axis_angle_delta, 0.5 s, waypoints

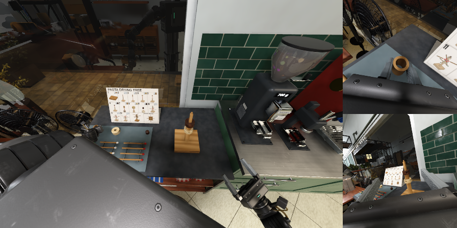R 373 -130 1092, 48 84 24, 87 -50 0, 110. L 295 801 861, 45 68 -57, 84 -55 0, 34. Base. Camera 119 37 1610, 58 31 -75, 47 -88 0

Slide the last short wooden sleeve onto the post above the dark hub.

right position: 0.0 0.0 0.0
left position: 7.1 -13.0 10.0; rotation: 0.05 0.06 -1.00 22.6; gripper: 0.0
base: 0.0 0.0 0.0
